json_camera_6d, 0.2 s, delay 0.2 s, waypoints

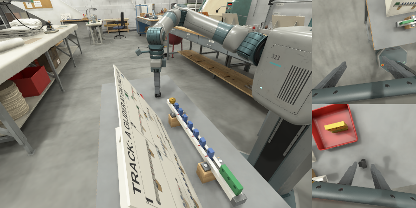R 9 -82 790, 3 83 55, 8 -55 83, 50. L 360 154 66, 3 83 55, -23 -53 82, 128. Base. Camera 416, -3 -83 -55
{"right": {"position": [0.009, -0.082, 0.790], "rotation": [-0.996, -0.016, 0.087, 0.081, -0.551, 0.831], "gripper": 0.050}, "left": {"position": [0.360, 0.154, 0.066], "rotation": [-0.973, 0.153, -0.175, -0.230, -0.531, 0.816], "gripper": 0.128}, "base": [0.000, 0.000, 0.000]}

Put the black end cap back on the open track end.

{"right": {"position": [0.009, -0.081, 0.791], "rotation": [-0.888, 0.280, -0.366, -0.459, -0.477, 0.749], "gripper": 0.050}, "left": {"position": [0.360, 0.155, 0.066], "rotation": [-0.973, 0.152, -0.175, -0.230, -0.531, 0.816], "gripper": 0.128}, "base": [0.000, 0.000, 0.000]}
